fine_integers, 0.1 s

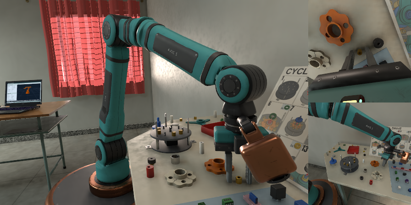R 595 -462 15, 0 0 -100, 100 -5 0, 33. Camera 490 -923 282, -19 97 -17, 98 18 -6
59549,-46188,1535,-22698,-21685,20,3257

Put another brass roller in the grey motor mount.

59524,-46263,1588,-22684,-21673,21,0
